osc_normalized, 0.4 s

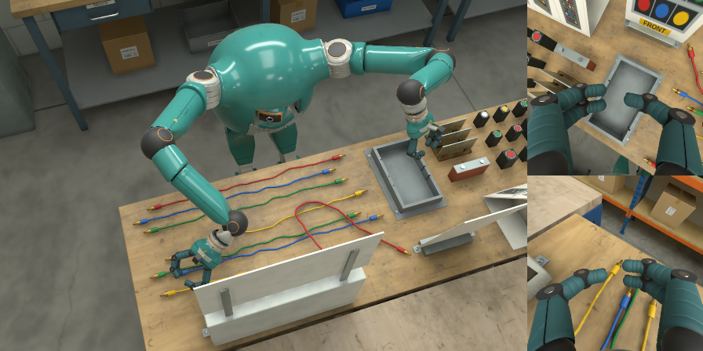R 633 -452 982, 27 -78 -56, -83 -48 27, 19, tips 0 -19 129, 12 17 130, -12 18 131. L 510 345 1093, 35 31 -89, 42 -89 -15, 22, tips 0 20 130, 12 -19 131, -12 -19 131. Base. Camera 1146 -378 2390, -47 16 -87, 31 95 0

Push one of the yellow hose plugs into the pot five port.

[0.001, -0.150, -0.147, 0.008, -0.024, -0.452, 0.70, 0.000, 0.000, 0.000, 0.000, 0.000, 0.000, 0.000, 0.000, 0.000, 0.000, 0.000, 0.000, 0.000, 0.000, 0.000, 0.65, 0.000, 0.000, 0.000, 0.000, 0.000, 0.000, 0.000, 0.000, 0.000, 0.000, 0.000, 0.000]
